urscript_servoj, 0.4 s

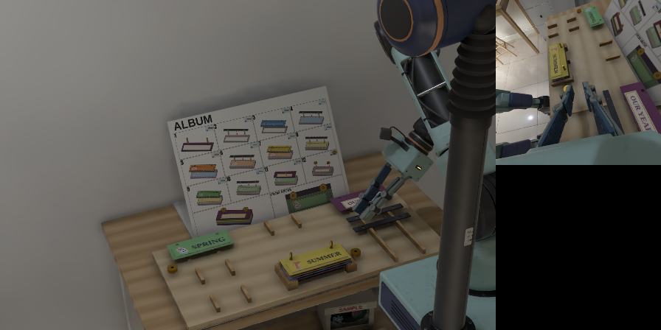R joints -4 52 -35 109 68 76 15, 449 4 107, 0 68 -73, 100 0 0, 24. Torso joints 410. Base. Camera -927 765 1214, 80 -28 -53, -36 -93 -5
servoj([-0.0658, 0.9078, -0.6071, 1.9087, 1.1910, 1.3306, 0.2606])
rq_move(211)
set_torso([0.410])
set_base([0.000, 0.000, 0.0000])

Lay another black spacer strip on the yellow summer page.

servoj([0.0593, 1.0431, -0.6110, 1.7090, 1.1690, 1.4034, 0.2606])
